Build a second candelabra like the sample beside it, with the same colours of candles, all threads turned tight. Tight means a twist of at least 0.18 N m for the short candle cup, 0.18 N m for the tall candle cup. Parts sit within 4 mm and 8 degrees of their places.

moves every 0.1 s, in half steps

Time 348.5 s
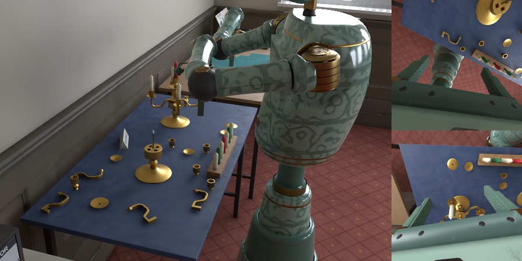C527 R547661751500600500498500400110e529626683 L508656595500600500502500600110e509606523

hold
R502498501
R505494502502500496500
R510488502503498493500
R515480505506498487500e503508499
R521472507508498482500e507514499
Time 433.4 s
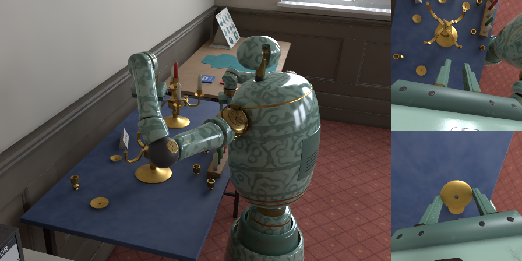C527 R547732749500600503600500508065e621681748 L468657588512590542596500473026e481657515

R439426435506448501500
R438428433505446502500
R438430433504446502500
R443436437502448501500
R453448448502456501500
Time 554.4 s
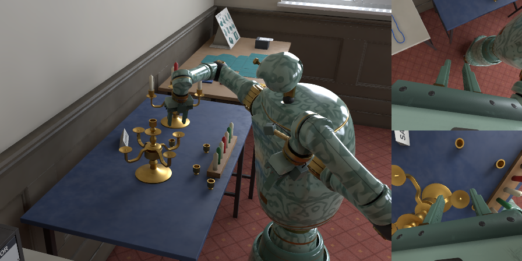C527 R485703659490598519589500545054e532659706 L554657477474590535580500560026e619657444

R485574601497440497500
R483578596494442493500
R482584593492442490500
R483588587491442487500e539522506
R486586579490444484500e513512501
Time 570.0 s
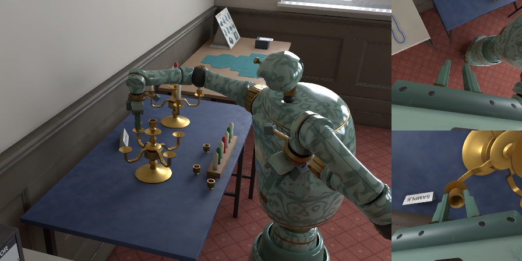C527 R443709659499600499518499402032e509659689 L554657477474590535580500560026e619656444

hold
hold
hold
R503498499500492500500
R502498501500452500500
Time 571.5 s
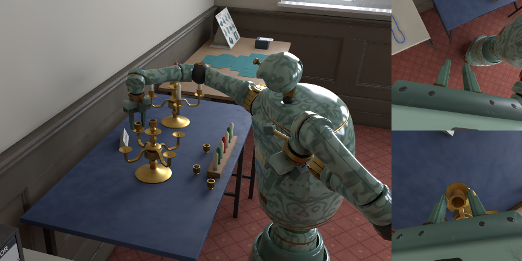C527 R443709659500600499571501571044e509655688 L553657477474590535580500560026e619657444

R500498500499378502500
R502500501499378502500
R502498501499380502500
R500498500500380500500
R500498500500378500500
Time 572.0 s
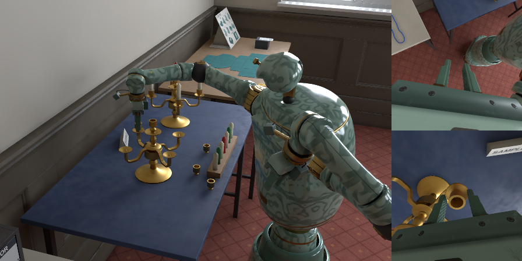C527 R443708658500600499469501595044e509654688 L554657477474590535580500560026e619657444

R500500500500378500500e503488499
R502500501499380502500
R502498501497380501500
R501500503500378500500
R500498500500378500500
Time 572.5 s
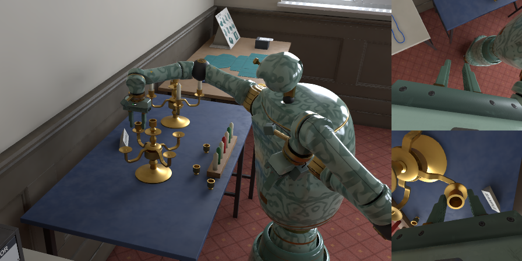C527 R443709659500600499401500516044e509651688 L554657477474590535580500560026e619657444

R500498500500380500500
R500498500499380502500
R502500501499380502500
R502500501500380500500
R502498501500386500500e497488497
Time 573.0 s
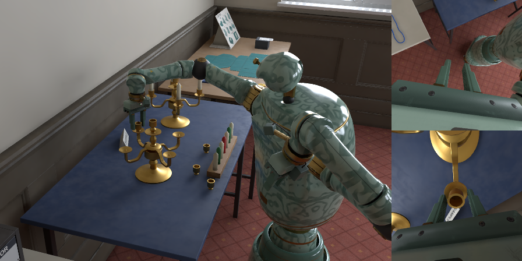C527 R443709658500600499439499421044e510650688 L554657477474590535580500560026e619657444

R500498500500426500500
hold
hold
hold
R502498501500500500460
R502498501500500500460
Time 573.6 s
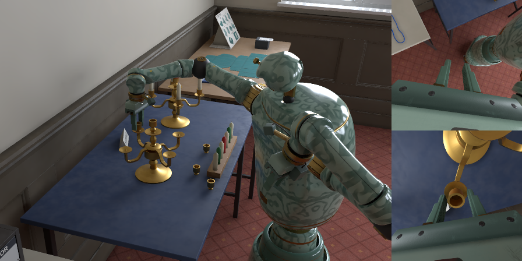C527 R443709658500600499458499409032e510649688 L554657477474590535580500560026e619656444

R500500500500500500468
hold
R500500500500508500500
R500500500500548500500
R502500501500590500500
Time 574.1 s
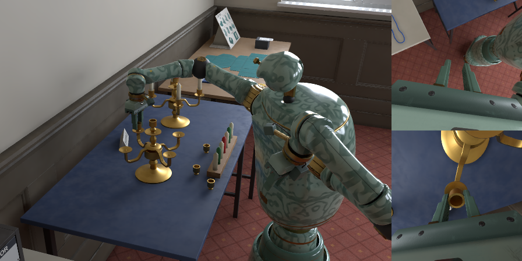C527 R443709659500600499447499415030e509649688 L554657477474590535580500560026e619656444

R502500501500614500500
R500500500500618500500
R500500500500618500500
R500500500500618500500
R500500500500618500500
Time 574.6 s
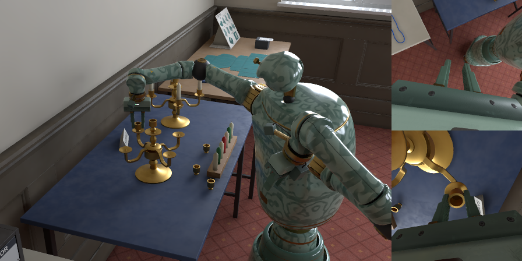C527 R444709659500600499400500503030e510651688 L554657477474590535580500560026e619656444

R500500500500620500500e498500499
R500500500500618500500
R498500499500618500500
R498500499501618498500
R497500501501618498500
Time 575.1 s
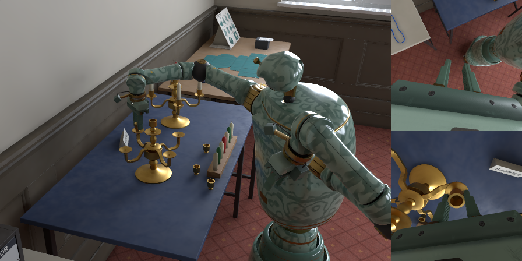C527 R444709659500600499455501589030e509652688 L554657477474590535580500560026e619656444

R499500502500620500500
R499500502500620500500
R498500504500620500500
R498500504500618500500
R498500504501618498500
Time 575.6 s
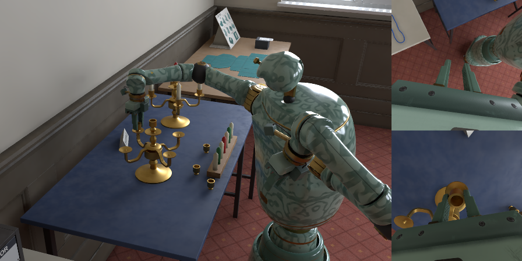C527 R444709658500600499556501583030e509655689 L554657477474590535580500560026e619656444

R498500504501620498500e500502500
R498500504501620498500
R500500504501618498500
R500500504501618498500
R500500504501618498500
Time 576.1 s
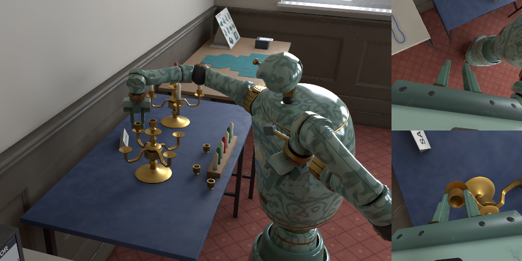C527 R444709658500600498600500491030e509657689 L554657477474590535580500560026e619657444

R500500504501620498500
R502500505499620497500
R503500503499618497500
R503500503499612497500e500504500
R503500503499580497500
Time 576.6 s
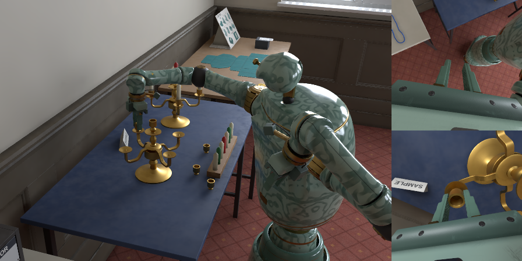C527 R443709658499600499541499409030e509659689 L553657477474590535580500560026e619657444

R504500502499546497500
R504500502499522497500
R502500501499514497500
hold
hold
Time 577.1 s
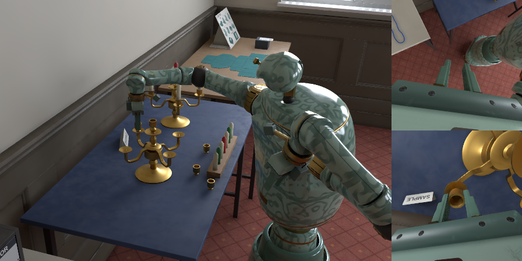C527 R443709659499600499518499402030e509659689 L554657477474590535580500560026e619657444

hold
R502500501498500499513
hold
R502500501
hold
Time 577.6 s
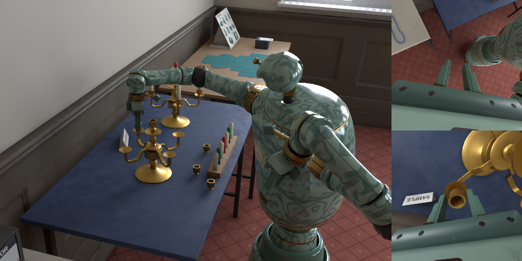C527 R444709659500600498517498402043e509659689 L554657477474590535580500560026e619657444

R502498501500474500500
R500500500500426500500
R500500500500390500500
R500500500499378502500
R500498500499378502500
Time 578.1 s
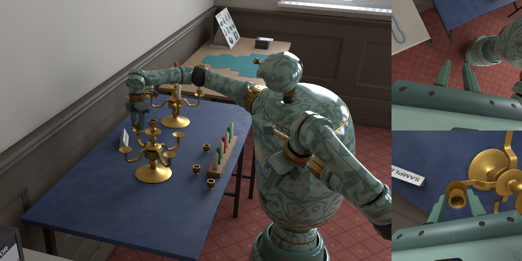C527 R443709659500600498575499434043e509658689 L554657477474590535580500560026e619657444

R502498501499378502500
R500498500500378500500e503486499
R500500500500378500500
R500500500499376502500
R502500501499376502500
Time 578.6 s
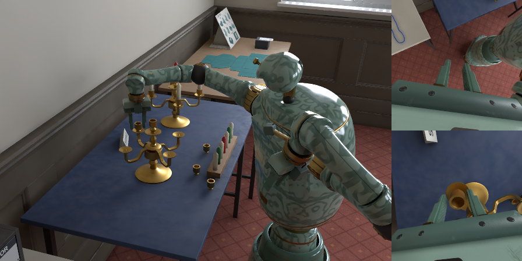C527 R443709659501600499593500537043e509656688 L554657477474590535580500560026e619657444

R502500501499378502500
R500500500499378502500
R500498500499378502500
R500498500500378500500
R500498500500376500500e501488498
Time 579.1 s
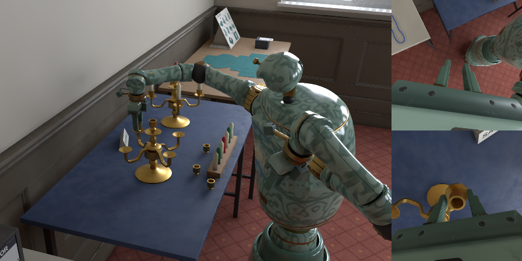C527 R443709659500600499509501600043e509654688 L554657477474590535580500560026e619657444

R500500500499376502500
R502500501499378502500
R502498501499378502500
R502498501500378500500
R500498500500376500500
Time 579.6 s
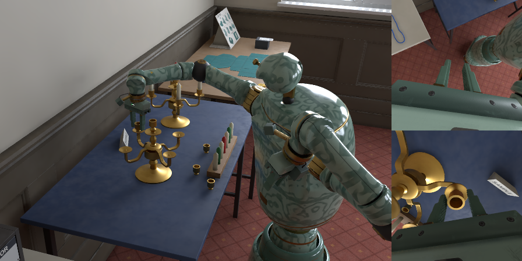C527 R444709659500600499415500553043e509652688 L554657477474590535580500560026e618657444

R500498500500376500500
R502500501498378499500e503490499
R502500501497378501500
R500498500499378502500
R500500500500404500500
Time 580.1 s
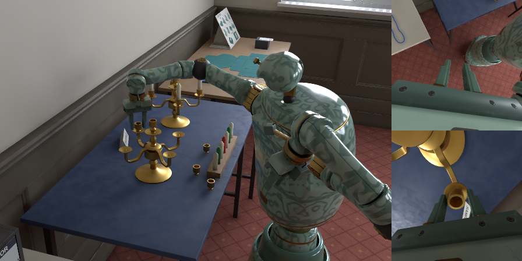C527 R444709659500600498415499448043e510650688 L554657478474590535580500560026e619656444

R500498500500450500500
hold
hold
hold
R500500500500500500460
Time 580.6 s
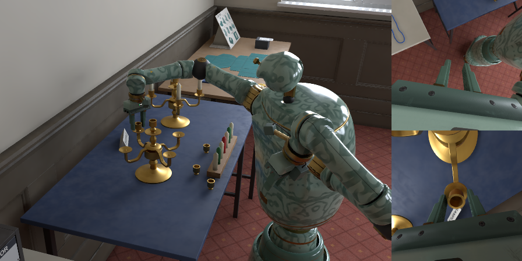C527 R444709659500600498428499431043e510650688 L554657477474590535580500560026e619656444

R500500500500500500460
R500500500500500500469
hold
R500500500500526500500
R502498501500572500500
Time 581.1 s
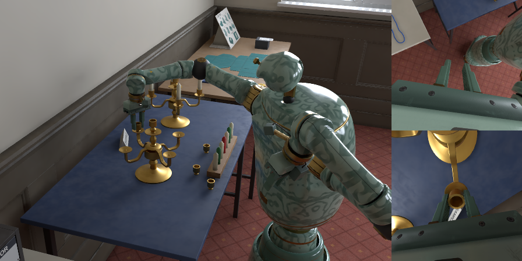C527 R443709659500600498424499435030e510650688 L554657477474590535580500560026e619656444

R502498501500606500500
R502500501501618498500
R502500501501620498500e500502500
R502498501501620498500
R502498501501620498500
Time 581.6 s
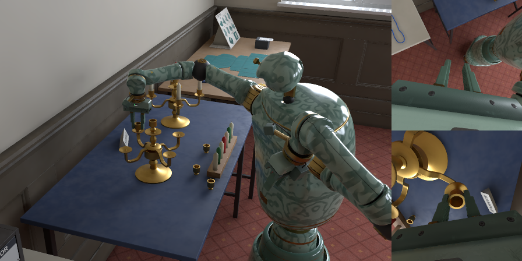C527 R444709659499600499405500531030e510652689 L554657477474590535580500560026e619657444

R500498500501620498500
R500498500501620498500
R502498501501620498500
R501498503499620497500
R501498503499620497500e500502500
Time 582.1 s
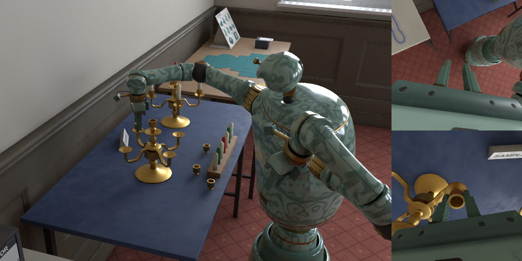C527 R444709659500600499482501598030e510654689 L554657477474590535580500560026e619656444

R501498503501620498500
R501498503501620498500
R500498504499620497500
R500498504499620497500
R500498504501620498500
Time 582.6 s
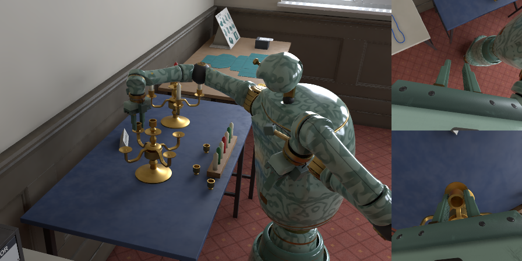C527 R444709658500600499578501563030e509656689 L554657477474590535580500560026e619657444

R500498504501620498500
R502498505501620498500e500502500
R502498505501622498500
R502498505501622498500
R501498503501622498500
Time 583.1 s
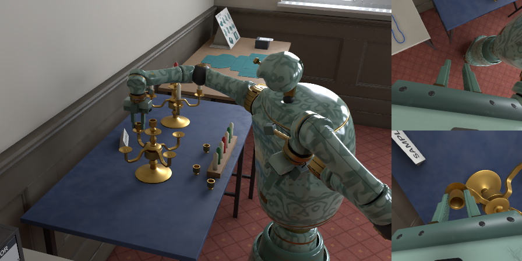C527 R444709659500600499593500462031e510657689 L554657478474590535580500560026e619656444

R500498500501602498500
R500500500499564497500
R500500500499534497500
R500500500498518499500
R500500500500512500500
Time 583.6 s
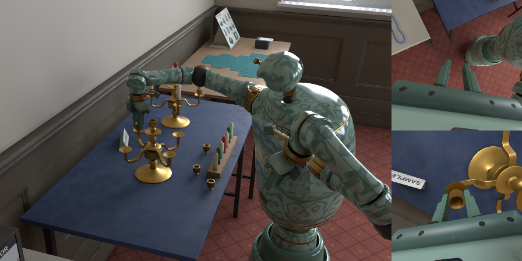C527 R444709659500600499561499420031e510659689 L554657477474590535580500560026e619656444

hold
hold
R500500500498500499500
R498500499498498499500
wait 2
R498500499
hold
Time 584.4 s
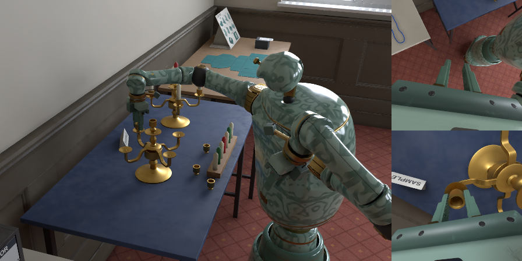C527 R444709659500600499559499419030e509659689 L554657477474590535580500560026e619656444

hold
R498500499500500500518
hold
R498500499498500499500
hold
hold
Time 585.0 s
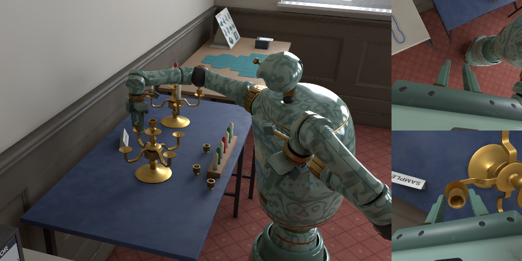C527 R443709659500600498559499420048e509659689 L554657477474590535580500560026e619656444

hold
R502466501
R506432505500498500506
R526414525502488501500
R549418551504476500500
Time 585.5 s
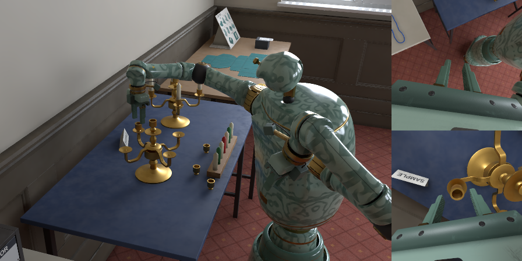C527 R446698660500600499562499422054e511655690 L553657477474590535580500560026e619656444

R574436575505466498500
R590460587503460497500
R603496584502458496500
R609528575502458496500
R610558558502464496500
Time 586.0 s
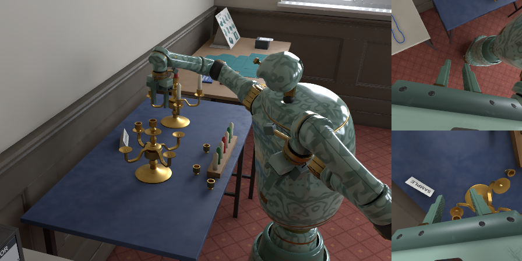C527 R469692680500600501585500447054e532658706 L554657477474590535580500560026e619656444

R608576542501468498500
R607586526501472498500e608570529
R605592515498476499500e610564519
R603594505498480499500
R606594499498482499500
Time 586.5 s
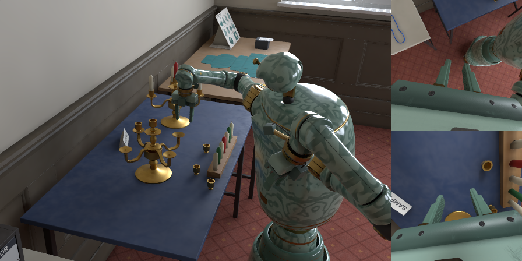C527 R496714686500600501595500468054e561674713 L553657477474590535580500560026e619656444

R604592492498484499500
R596588486498486499500
R579572485498490499500
R560554488498492499500e565500488
R534528493e533486495
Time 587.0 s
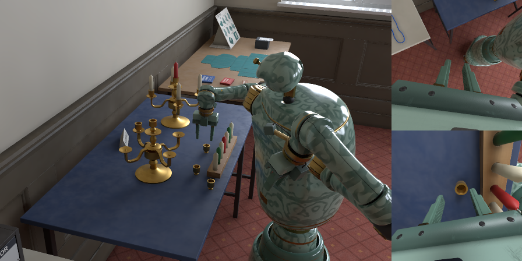C527 R518735683500600500598500480054e585681709 L554657477474590535580500560026e619657444

hold
hold
R500500500
R500504500
R501526498e497492503
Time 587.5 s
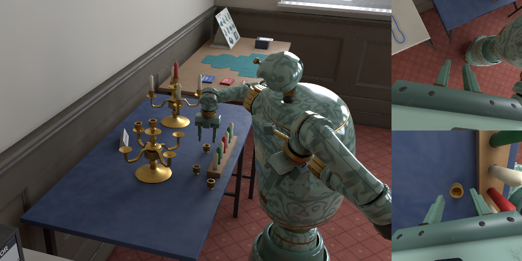C527 R520736683500600500598500480054e587680709 L554657477474590535580500560026e619656444

R499548497497500501500e493486506
R499550497e491486505
R500536500e492494503
R502518501
hold
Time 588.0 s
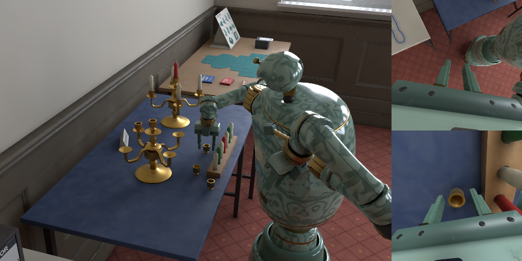C527 R519746682500600499598500480054e585678710 L554657477474590535580500560026e619656444

R500500500
R500500500500500500460
R500500500500500500460
R500498500500500500460
R500498500500500500490
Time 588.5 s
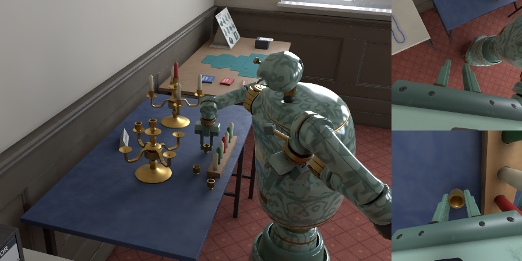C527 R519746682500600499598500480030e585678710 L554657477474590535580500560026e619656444

R500498500500500500490
R500498500500500500490
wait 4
R501472498
R501446498
R499426497498496499500
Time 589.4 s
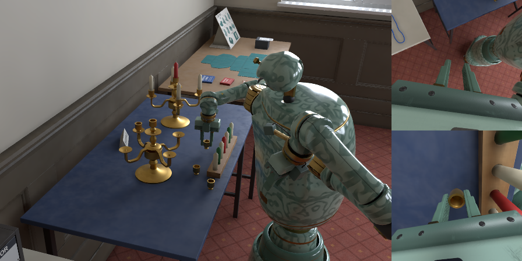C527 R519739682500600499598500480030e586676710 L554657477474590535580500560026e619656444

R491422491496488500500e494484504
R476430470487468501500e473490507
R465442442478446499500e446492513
R465448416479432497500e416484515
R475450401484428497500e400484512
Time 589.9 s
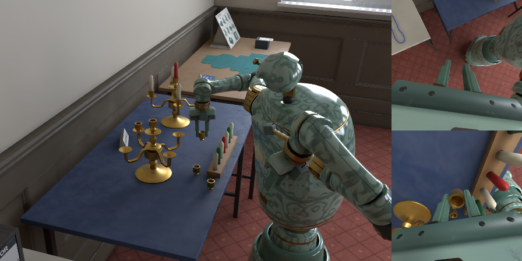C527 R512722669504599486598499521030e575672713 L553657478474590535580500560026e619657444

R481450391488426497500e381480506
R484454385492426499500
R481458382496426498500
R478460383500424500500
R473462389501426503500
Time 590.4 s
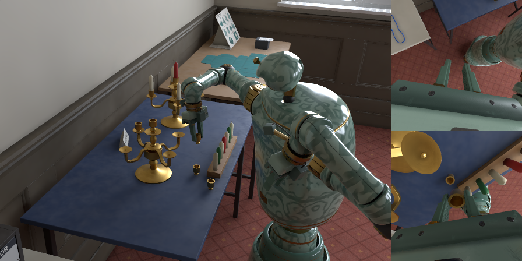C527 R507711639514598490563499578030e539663709 L554657478474590535580500560026e619656444

R468466396501426507500
R459470405502426510500
R450472412501426512500
R439474422501428513500
R433476430500430515500e440458425
